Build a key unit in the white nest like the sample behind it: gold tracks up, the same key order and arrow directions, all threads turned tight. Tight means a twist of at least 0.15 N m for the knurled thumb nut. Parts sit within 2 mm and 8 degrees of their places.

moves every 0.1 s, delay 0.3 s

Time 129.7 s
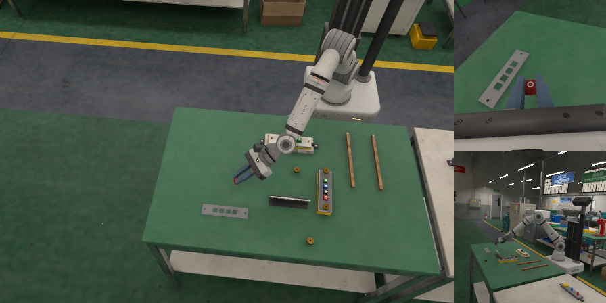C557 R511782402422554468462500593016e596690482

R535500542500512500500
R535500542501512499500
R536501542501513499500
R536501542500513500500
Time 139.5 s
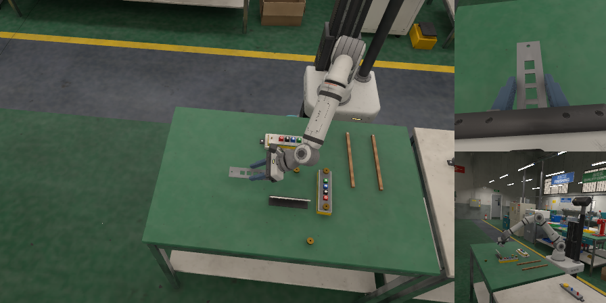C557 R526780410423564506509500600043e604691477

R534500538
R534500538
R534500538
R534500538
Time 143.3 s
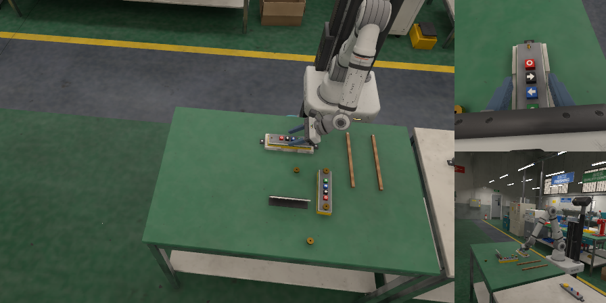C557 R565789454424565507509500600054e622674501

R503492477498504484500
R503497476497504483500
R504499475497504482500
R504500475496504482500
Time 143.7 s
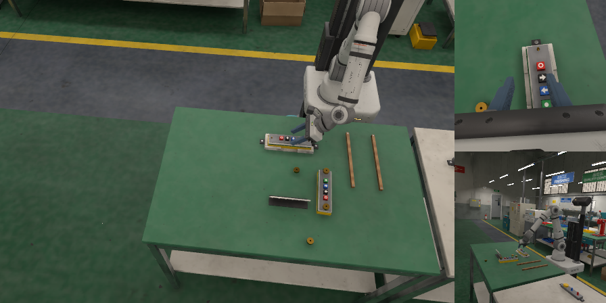C557 R566782446439578509514500599042e622672506

R504502474496504483500
R504502474496505483500
R504503474496505483500
R504506475495504483500
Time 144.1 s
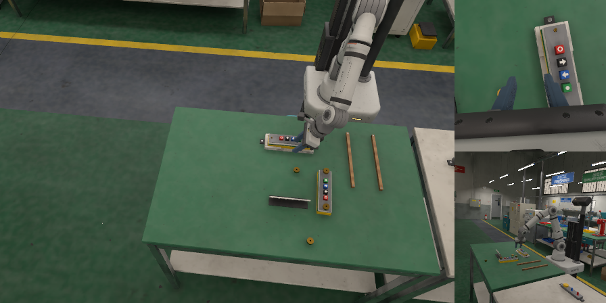C557 R568782435462592508521500598042e618674502

R504509477495504483500
R504514481495504484500
R503519487495503487500
R502520493497502493500
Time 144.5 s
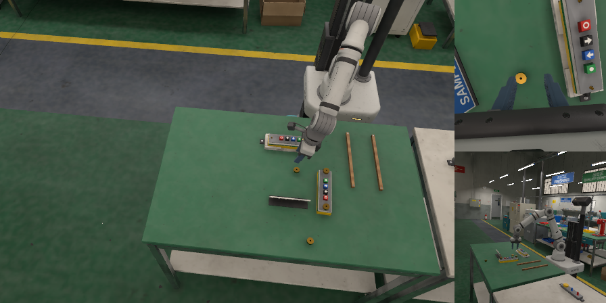C557 R570785424487599504527500596042e612678494

R501517498
R501510500
hold
hold
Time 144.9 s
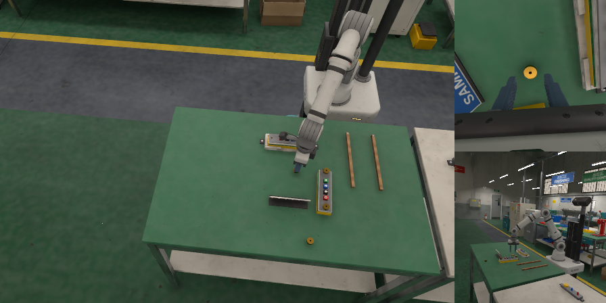C557 R571793421499600500530500595042e607682489

hold
R499509500500500499500
R499518500
R500520500
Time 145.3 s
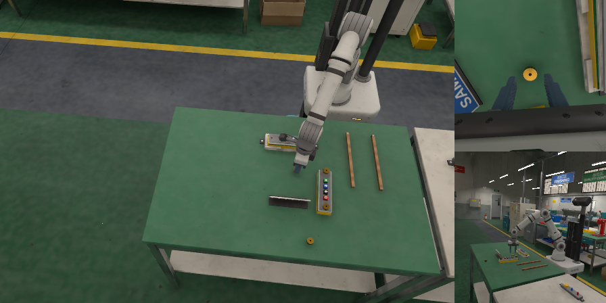C557 R571794421499600500530500595042e607682489

R501514500
R500507500
hold
R500500500
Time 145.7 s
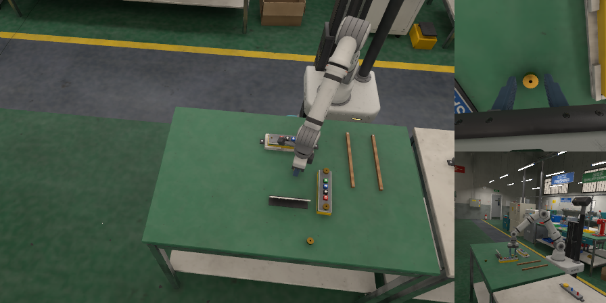C557 R571801421500600500530500595042e605684486

R500500501500500500460
R500500500500500500460
R500499500500500500460
R500499500500500500460
hold
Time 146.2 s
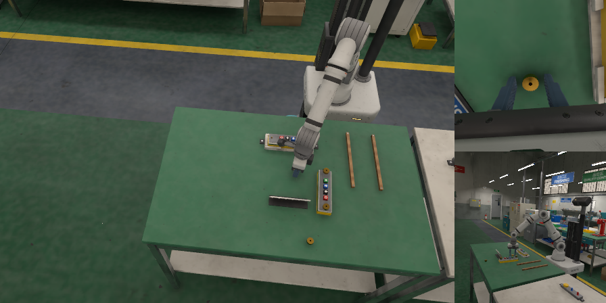C557 R571802421500600500530500595042e605685485

R500500500
hold
hold
R500490500
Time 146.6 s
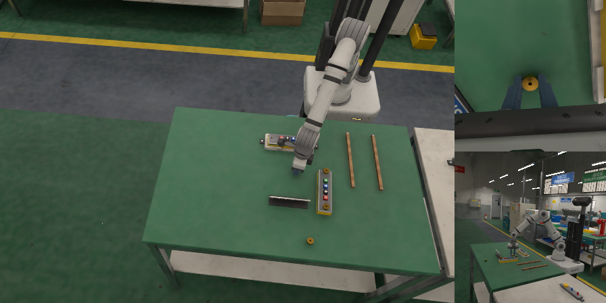C557 R571802421500600500530500595023e605685485

R501479501500499500500
R502465504500497500500
R504457509500495500500
R511462523500493500500
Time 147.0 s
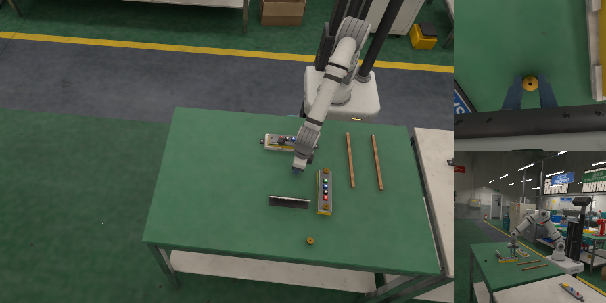C557 R571798421500600500530500595023e606683487

R518474537500492500500
R522486545500492500500
R523495548500492500500
R522501545501493500500
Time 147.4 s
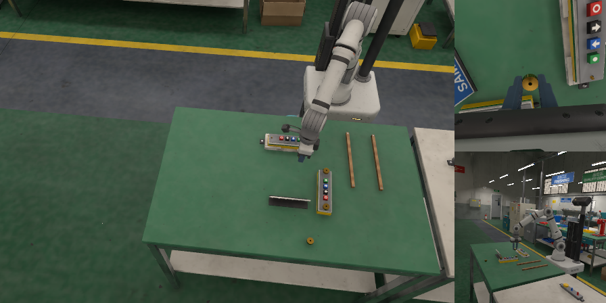C557 R575782430499600500521500598023e613675501

R518504538501495500500
R512509525
R506511513
R502508505
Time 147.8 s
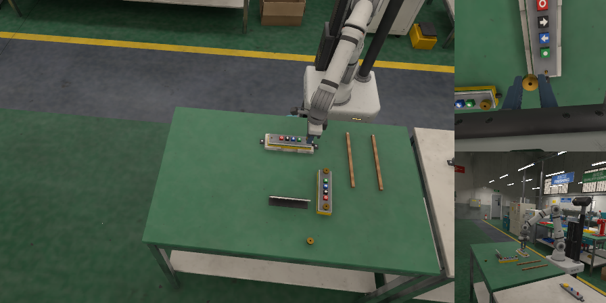C557 R584782449499600500511500599023e621670517

hold
hold
hold
R500504500
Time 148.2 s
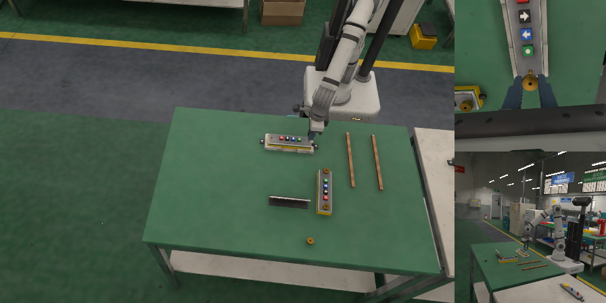C557 R586785453499600500510500599023e621669518

R501508500
R501510499
R500510499
R500508500
R500506500
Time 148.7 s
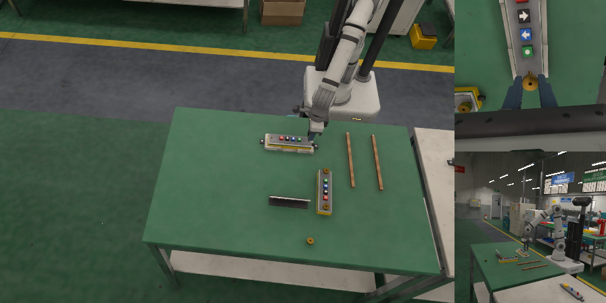C557 R586787453499600500510500599023e621670516

R500505500
R500504500
R500502500
hold
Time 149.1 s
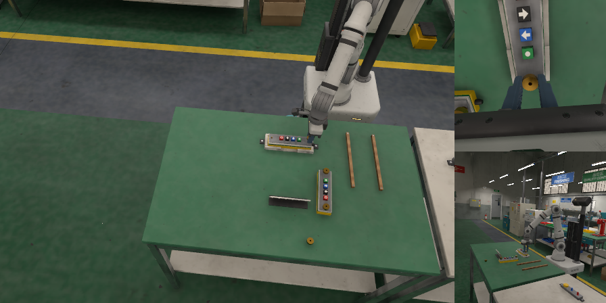C557 R586791453499600500510500599023e619670514

hold
R500500500499522500500
R500500500499545500500
R500500500500554500500
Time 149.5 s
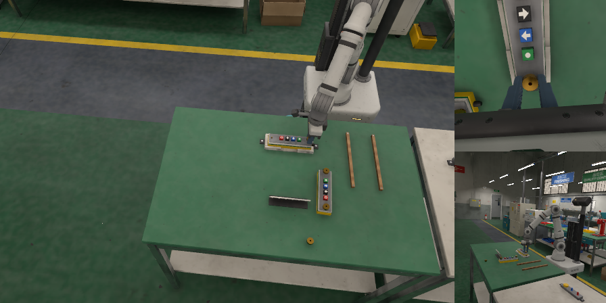C557 R586792452499600500510500599023e619670514

R500500500500554500500
R500500500500554500500
R500500500499554500500
R500500500500554500500
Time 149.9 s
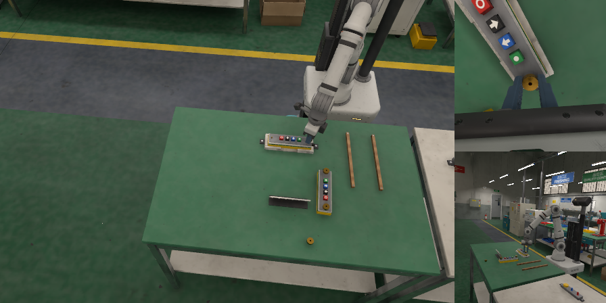C557 R586792452499600500567500574023e619670514

R500500500500555500500
R500500500500555500500
R500500500500554500500
R500500500500554500500
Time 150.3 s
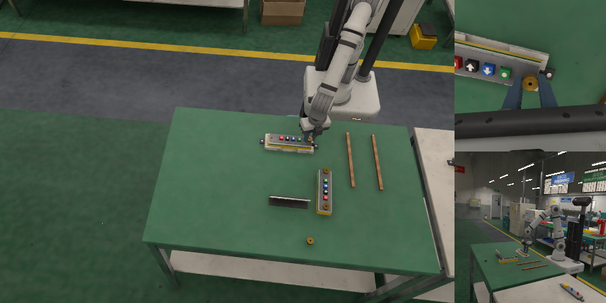C557 R586792453499600500600501503023e619670514

R500500500500554500500
R500500500500554500500
R500500500500554500500
R500500500500555500500
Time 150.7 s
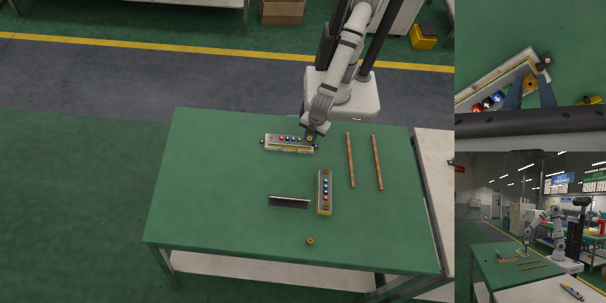C557 R586792452499600500571500429023e619670514

R499500500500555500500
R499500500500554500500
R500500500500554500500
R500500500500554500500
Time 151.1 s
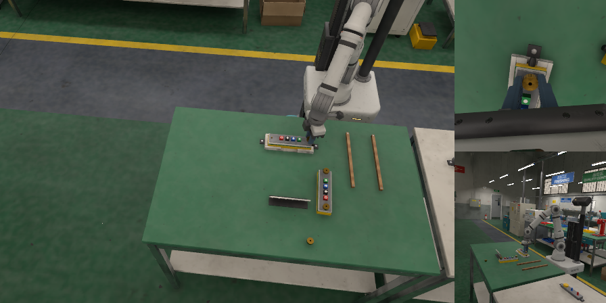C557 R586792452499600500497500400023e619670514

R500500500500554500500
R500500500500555500500
R500500500500555500500
R500500500500554500500
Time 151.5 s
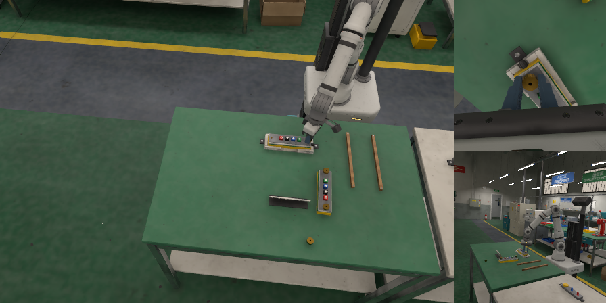C557 R586792452499600500426500433023e619670514

R500500500500551500510
R500500500500532500508
R500500500500512500500
hold
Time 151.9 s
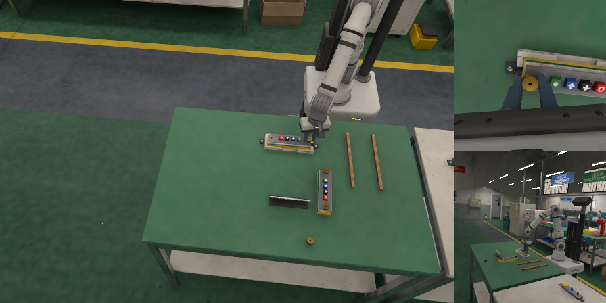C557 R586792452499600500400499508023e619671514

R500500500500496500500
R500500500500476500500
R500500500500456500500
R500499500500446500500
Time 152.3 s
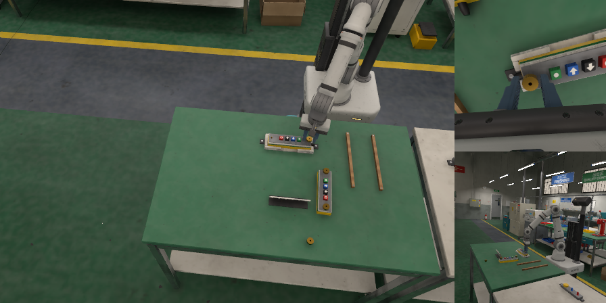C557 R586792452499600500404499527031e619671514

R500499500500444500500
R500500500500444500500
R500500500500444500500
R500500500500444500500
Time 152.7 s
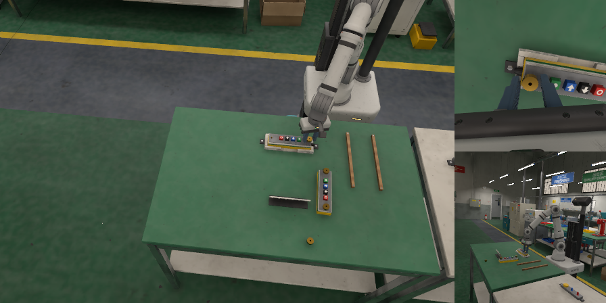C557 R586792452499600500407499463031e619670514

R500500500500444500500
R500500500500444500500
R500500500500444500500
R500499500500444500500
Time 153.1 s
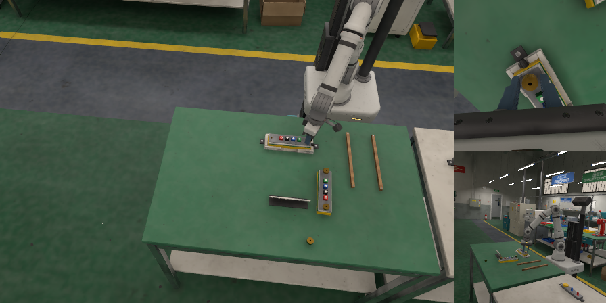C557 R586792452499600500465500406031e619670514

R500499501500444500500
R500500501500445500500
R500500500501445500500
R500500500501444500500
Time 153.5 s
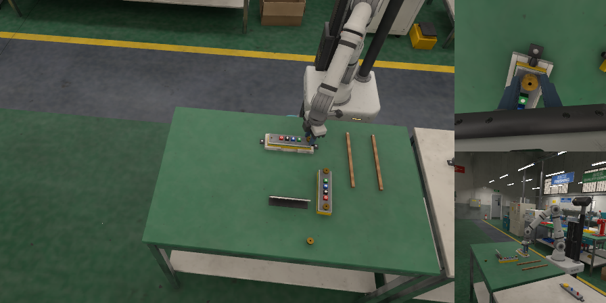C557 R586792452499600500547500412031e619670514

R500500500500444500500
R500500500500444500500
R500500500500444500500
R500500500500444500500
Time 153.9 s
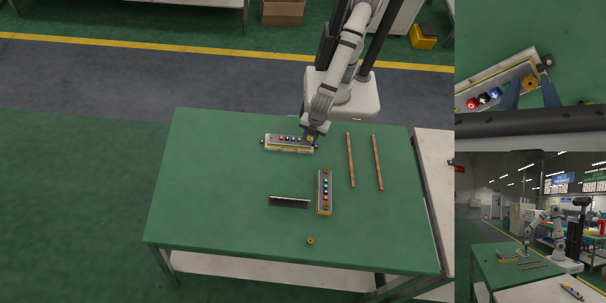C557 R586792452500600500597501475031e619670514

R500499500500444500500
R500499500500444500500
R500500500500444500500
R500500500500444500500
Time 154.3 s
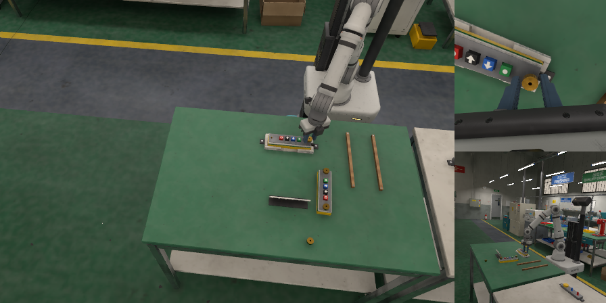C557 R586792453500600500583500555031e619670514

R500500500500444500500
R500500500500444500500
R500500500500445500500
R500499500499445500500
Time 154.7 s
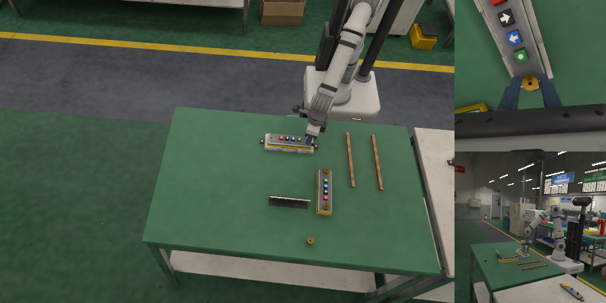C557 R586792452499600500514500599031e619671514

R500499500499448500500
R500500500500467500500
R500500500500488500500
R500500500500498500500
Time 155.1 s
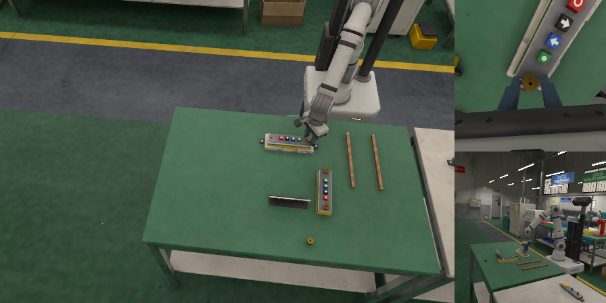C557 R586792452499600500437500578031e619670514

R500500501500500500469
R500500500
hold
hold
